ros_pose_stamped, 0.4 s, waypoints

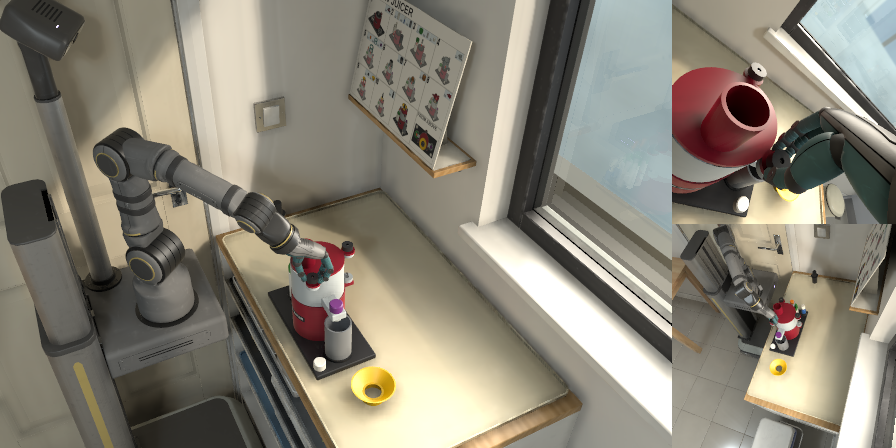R 335 -246 233, -1 1 -100, 94 -34 -1, 19, tips 12 24 104, 18 54 105, 3 56 106. Base. Camera -64 -1180 1177, 34 70 -62, 90 -44 0
pose: {position: {x: 0.3347, y: -0.2459, z: 0.2331}, orientation: {x: -0.817, y: -0.576, z: 0.000, w: 0.006}}
gripper: {position: 0.0185}
thumb: {thumb_x: 0.0120, thumb_y: 0.0240, thumb_z: 0.1044}
index: {index_x: 0.0184, index_y: 0.0543, index_z: 0.1052}
middle: {middle_x: 0.0033, middle_y: 0.0560, middle_z: 0.1058}
base: {forward: 0.0000, left: 0.0000, turn_left: 0.000}

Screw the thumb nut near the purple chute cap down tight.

pose: {position: {x: 0.3360, y: -0.2467, z: 0.2330}, orientation: {x: -0.990, y: -0.141, z: 0.001, w: 0.003}}
gripper: {position: 0.0039}
thumb: {thumb_x: 0.0146, thumb_y: 0.0371, thumb_z: 0.1012}
index: {index_x: 0.0176, index_y: 0.0464, index_z: 0.1030}
middle: {middle_x: 0.0036, middle_y: 0.0499, middle_z: 0.1041}
base: {forward: -0.0001, left: 0.0001, turn_left: 0.000}
